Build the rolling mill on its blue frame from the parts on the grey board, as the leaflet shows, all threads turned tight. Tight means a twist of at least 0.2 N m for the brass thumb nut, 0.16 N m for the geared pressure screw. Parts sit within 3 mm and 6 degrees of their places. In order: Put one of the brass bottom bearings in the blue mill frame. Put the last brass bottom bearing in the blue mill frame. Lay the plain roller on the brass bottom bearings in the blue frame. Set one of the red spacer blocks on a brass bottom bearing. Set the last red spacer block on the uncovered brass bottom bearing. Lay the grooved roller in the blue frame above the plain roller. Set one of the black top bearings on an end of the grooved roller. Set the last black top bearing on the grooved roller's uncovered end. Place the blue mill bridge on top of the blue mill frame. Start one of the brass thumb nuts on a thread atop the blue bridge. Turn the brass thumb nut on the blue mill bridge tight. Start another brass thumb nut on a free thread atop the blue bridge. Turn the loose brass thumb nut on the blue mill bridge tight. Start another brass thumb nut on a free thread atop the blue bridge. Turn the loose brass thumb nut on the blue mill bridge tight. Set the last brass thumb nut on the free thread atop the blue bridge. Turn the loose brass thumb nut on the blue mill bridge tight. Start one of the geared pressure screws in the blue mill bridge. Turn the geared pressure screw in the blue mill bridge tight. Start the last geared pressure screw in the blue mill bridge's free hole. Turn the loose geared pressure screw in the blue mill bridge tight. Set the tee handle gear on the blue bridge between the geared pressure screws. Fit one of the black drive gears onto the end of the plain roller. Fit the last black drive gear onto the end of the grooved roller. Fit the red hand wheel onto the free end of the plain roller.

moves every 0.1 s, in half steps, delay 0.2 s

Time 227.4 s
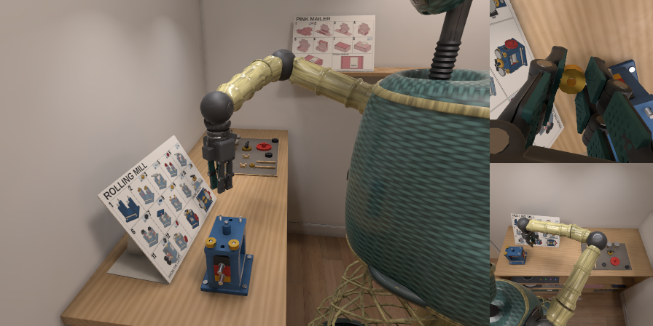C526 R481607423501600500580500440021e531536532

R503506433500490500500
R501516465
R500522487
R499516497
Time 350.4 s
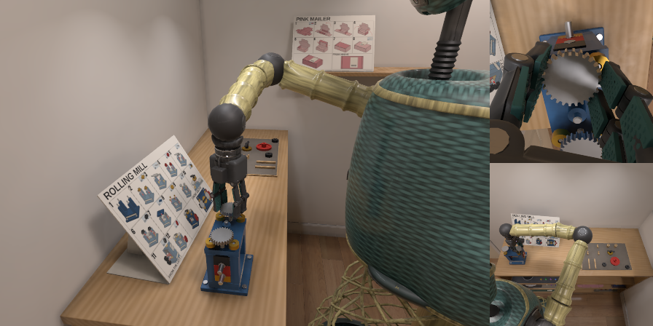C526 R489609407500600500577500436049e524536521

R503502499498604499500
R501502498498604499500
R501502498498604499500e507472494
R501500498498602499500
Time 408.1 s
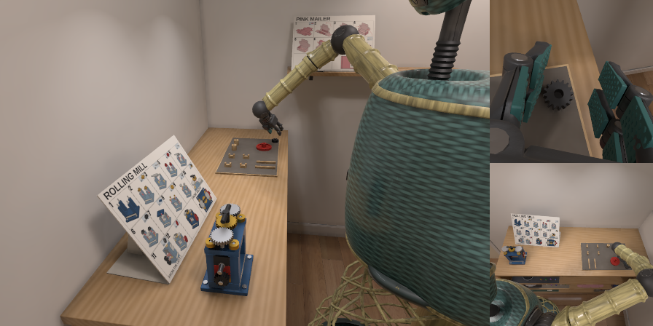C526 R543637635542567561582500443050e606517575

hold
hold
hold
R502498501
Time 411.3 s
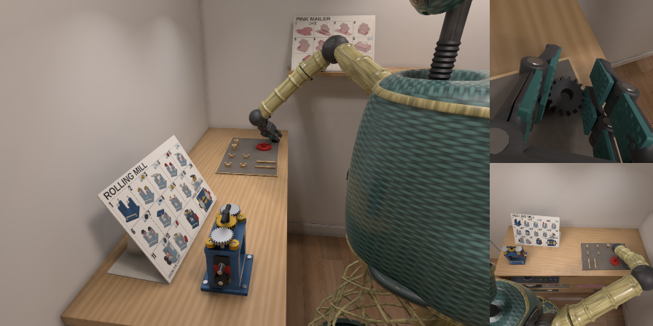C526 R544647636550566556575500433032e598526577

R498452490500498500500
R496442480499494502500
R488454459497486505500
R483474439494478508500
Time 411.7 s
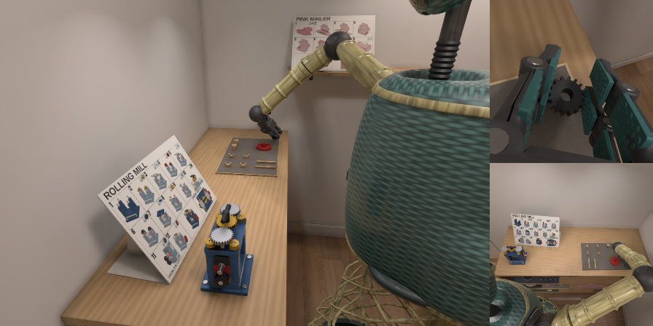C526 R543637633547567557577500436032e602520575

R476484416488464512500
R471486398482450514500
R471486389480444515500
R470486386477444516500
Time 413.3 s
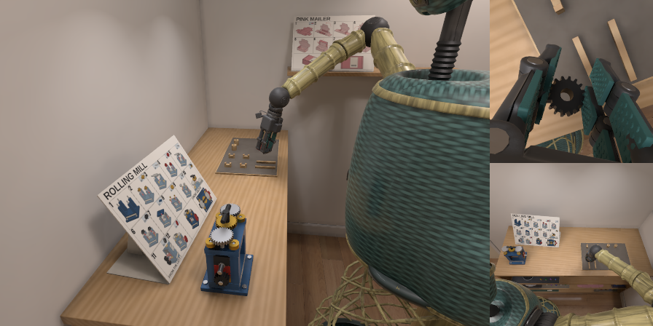C526 R519625539479598496565518574032e633510575

R484492440491482496500
R490494464495492497500
R496500485496496498500
R498500495
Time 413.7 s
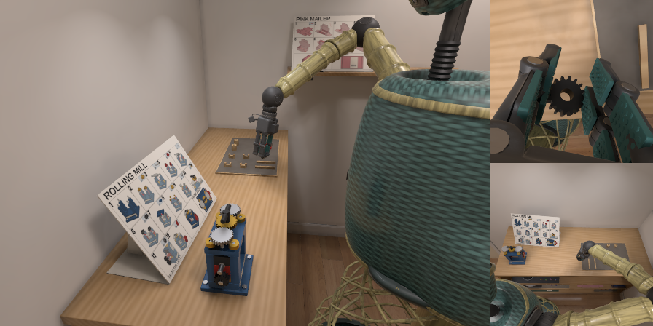C526 R517624528482598488557520580032e625509574

hold
hold
hold
hold
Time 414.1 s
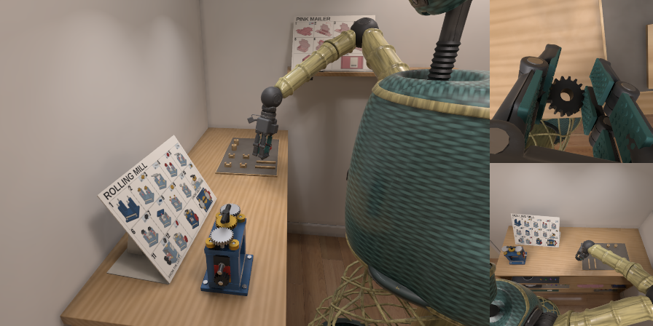C526 R516624527483598487556520580032e625510575

R499500502
R497500501
hold
R500498500
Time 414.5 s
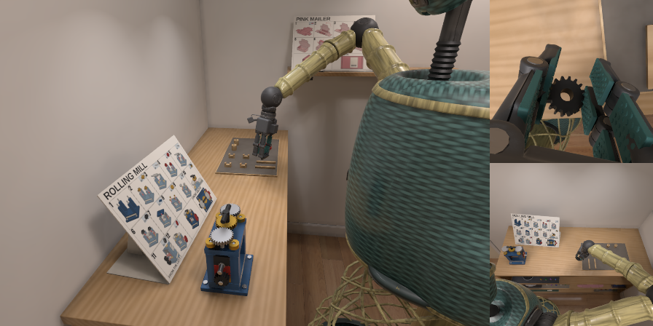C526 R516624527483598487556520580032e624510575

hold
hold
R499500497 B500500503
B500500513
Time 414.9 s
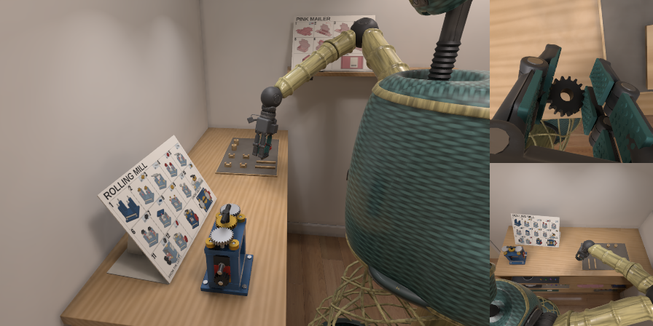C526 R516624527483598487556520580032e625510575

B500500527
R496498498 B500500540
B500500552
R497500496 B500500561
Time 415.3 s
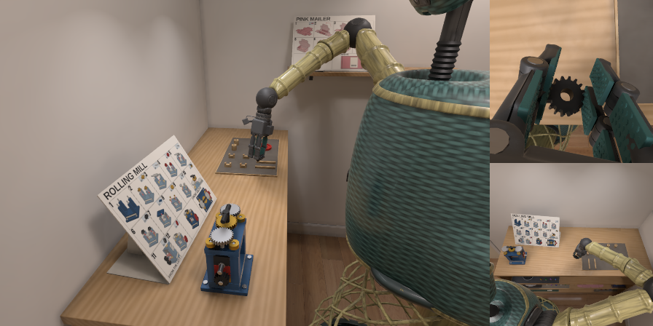C526 R507624519484598486550521584032e611510575

B500500568
B500500572
R499498497 B500500572
B500500570
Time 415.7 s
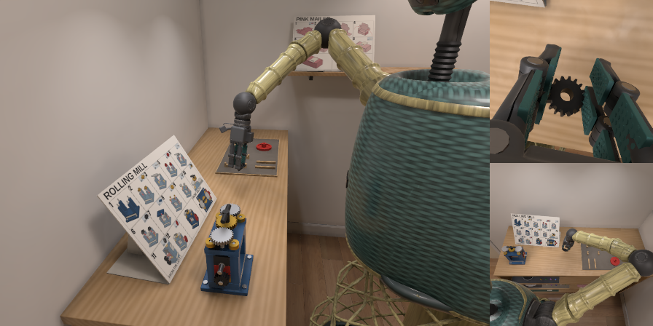C526 R486624495487598483532520593032e576510570

B500500565
B500500557
R502498501 B500500547
B500500535
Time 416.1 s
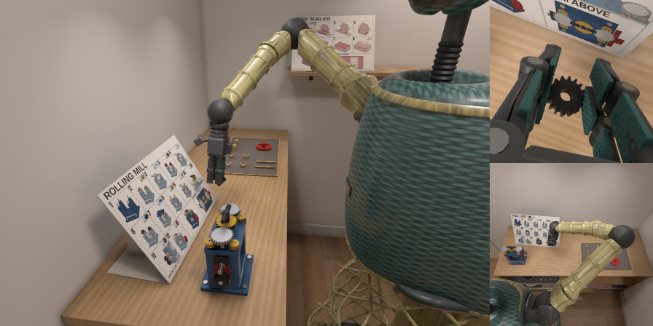C526 R470624467491598481513520597032e544509558

B500500520
R501498503
R503498504
hold
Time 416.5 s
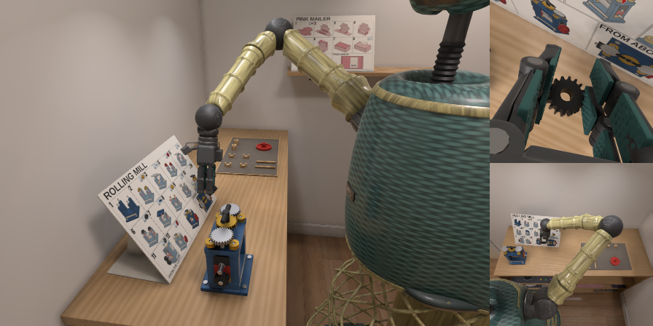C526 R466624456492598480506520598032e534510553

hold
hold
R500498487499496497500
R499496469500490496500
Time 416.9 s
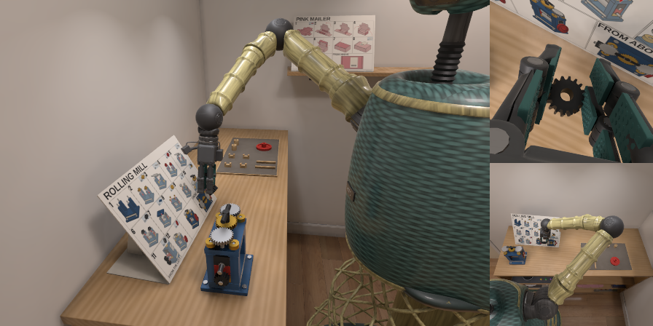C526 R466624457492598480506520598032e534510554

R496494443500478491500
R495492416498468486500
R492490395497456479500
R492488381499446475500
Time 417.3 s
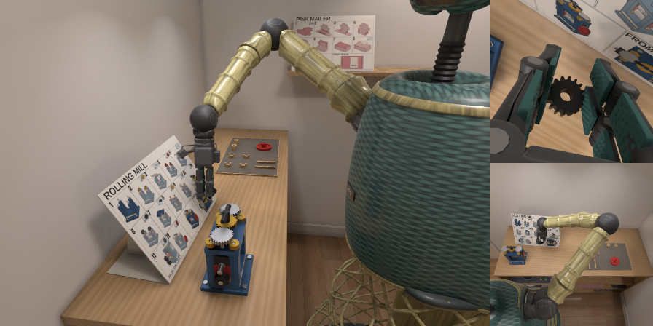C526 R466622442505598479488521597032e524510546

R492488377501440474500
R492490377504440473500
R493490379507442475500
R493490384509442476500
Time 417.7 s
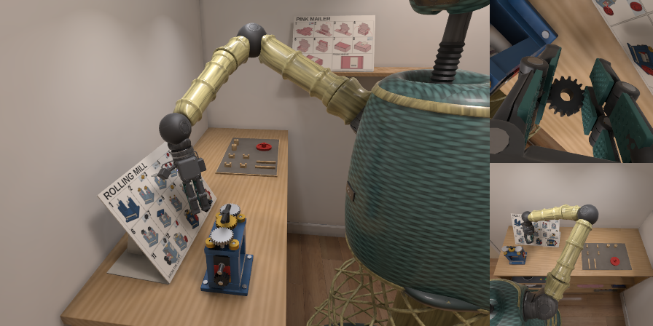C526 R464620419529595488456525586032e501515522

R493492388512444479500e421542354
R491494392515448483500e434542349
R494496395517448484500
R499500394518448484500
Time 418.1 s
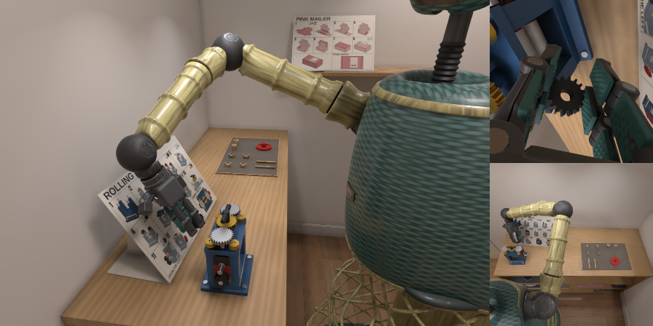C526 R462618391546587516425528560032e483523489

R511508397521446488500
R534520405524444491500
R555526417523448493500
R569528438518458495500
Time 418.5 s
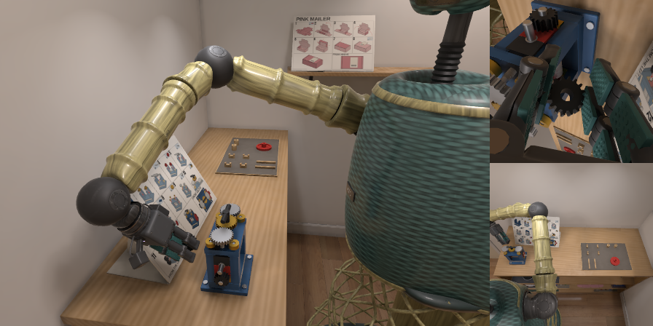C526 R467621369541578548409529530032e478529452

R566524458512470497500
R548516478507484499500
R528508487503492499500
R512502494
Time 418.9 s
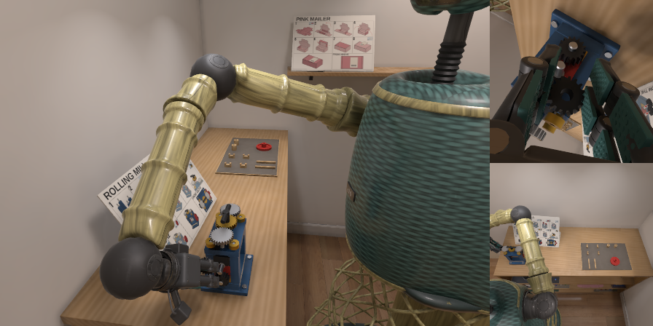C526 R478625361532572562406529514032e480531433

hold
hold
R503512504502502501500
R507524503
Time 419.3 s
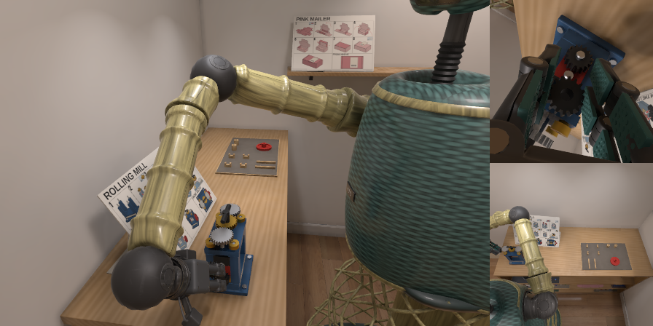C526 R480626360531572562405530513032e480531432

R511534505
R511538510
R508526515
R506510516
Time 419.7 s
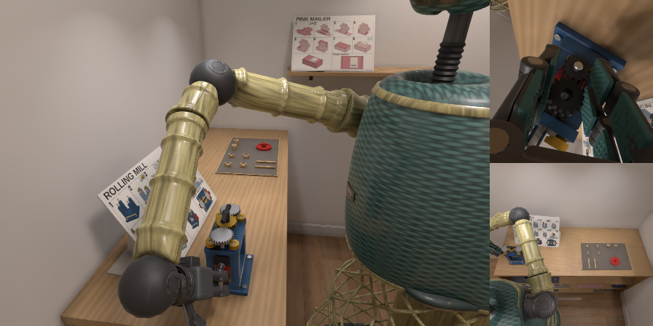C526 R482633362531571562405529514032e479535432

R504500515
R502498514
R500498509
hold
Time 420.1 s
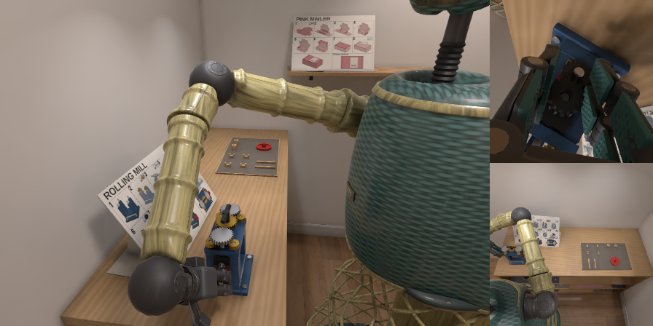C526 R483634365531572562405529514032e478535435

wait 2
R501500507
R502500514
R503498517
R503498517
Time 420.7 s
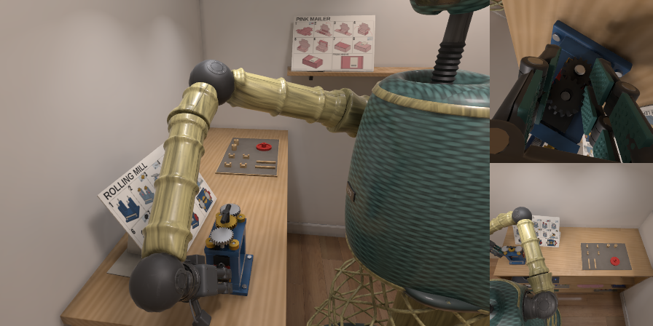C526 R483634367532572562405529514032e478534436

hold
hold
hold
R500500500500500500510
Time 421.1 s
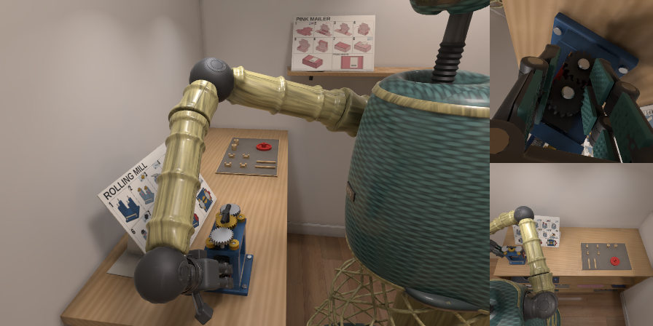C526 R483634369532572562405529514032e478534438

hold
hold
hold
hold
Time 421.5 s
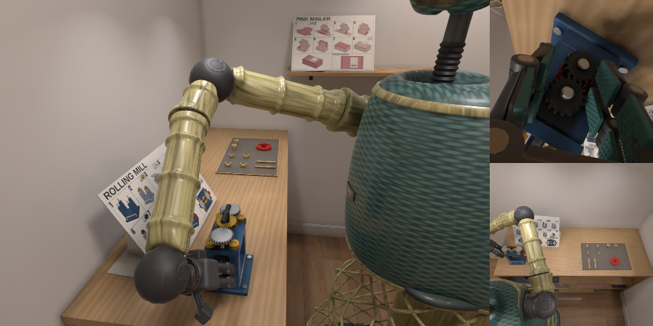C526 R483634369532572562405529514042e478534438

hold
R497490492
R492480483
R483466474500502500500
R472456469497504501500
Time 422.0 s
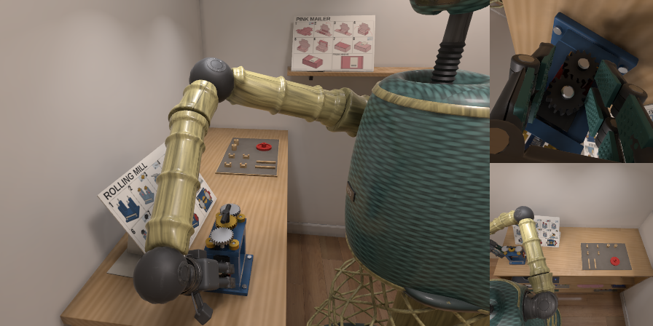C526 R483632368532572562405530514042e478533437

R458458487493514501500
R440464514488526503500
R428466544481538507500
R429464562476548509500e498472621
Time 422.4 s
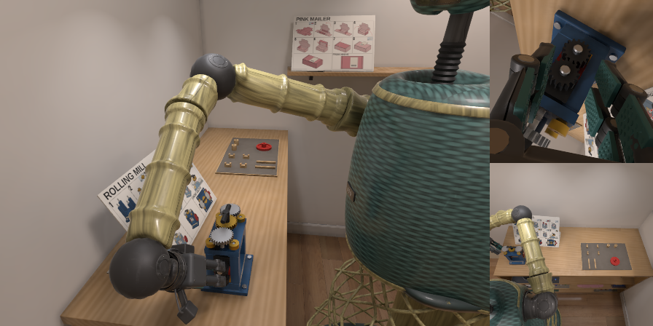C526 R475624364536574557407529520042e479530441

R450470578474554512500e510458642
R472480593477554516500e522456659
R490494601478554518500
R500502604480554519500e547458662
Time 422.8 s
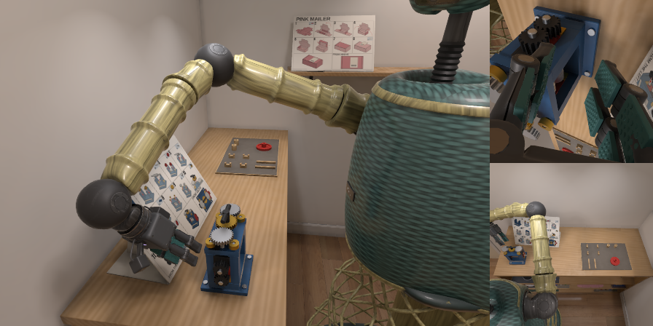C526 R462618379545585528417528548042e480523471

R507508607482554520500e562456655
R511510607484556524500e574462657
R514512611487558527500e585466648
R513512612489556528500e593464635
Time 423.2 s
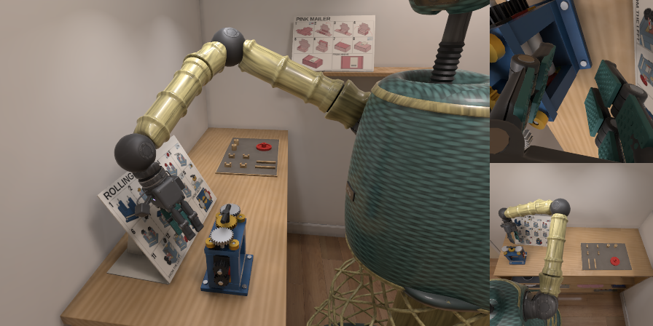C526 R462619402536593497439526575042e493514506

R513512612493556528500
R513512612496556527500
R513510603500548524500
R512508592502536519500
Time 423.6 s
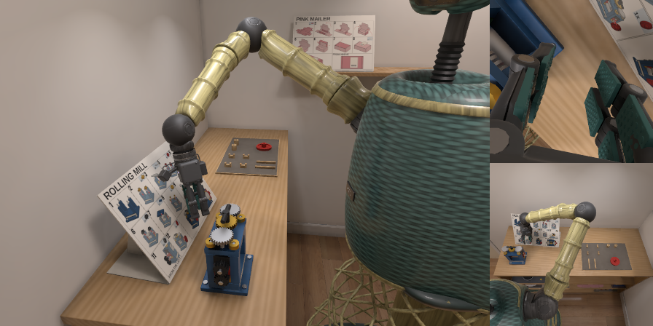C526 R465622430506598479476522594042e515506533

R507506570503524512500
R504506544504514506500
R501504521503506504500
hold
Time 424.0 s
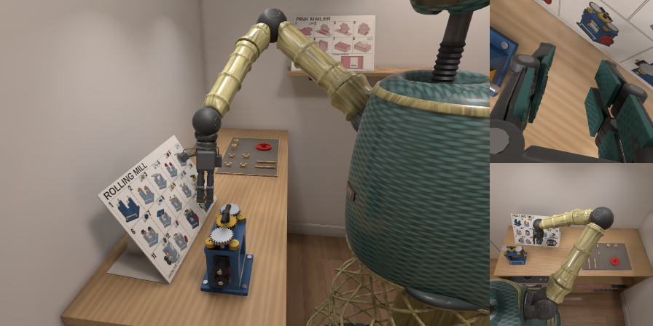C526 R467623445492597479493521598042e528501542

hold
R498498499
hold
hold
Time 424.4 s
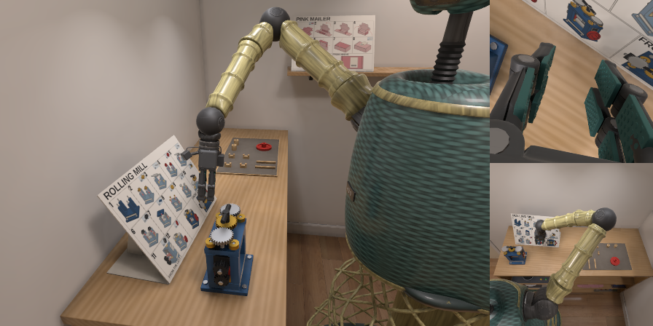C526 R467624447491597480494520598042e528501543

R499498497
hold
R499500497
hold
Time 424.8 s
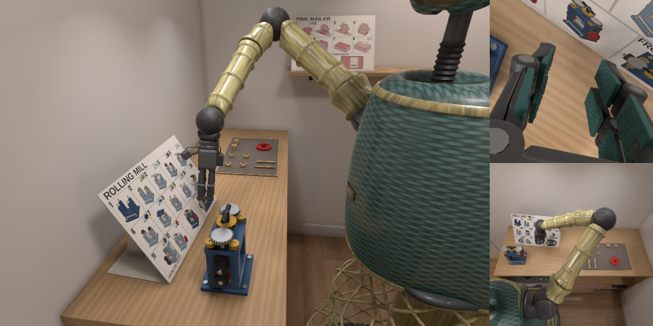C526 R467624447491598480494520598042e528501542

hold
B500500499
B500500491
B500500477
R503498504 B500500463
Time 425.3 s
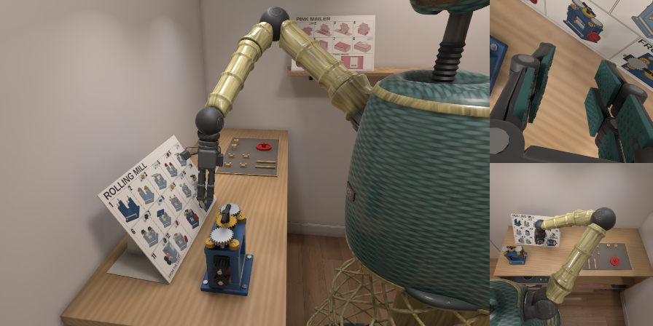C526 R467624448491598480495519598042e529501543

B500500451
B500500441
R500500500 B500500434
R502500501 B500500429
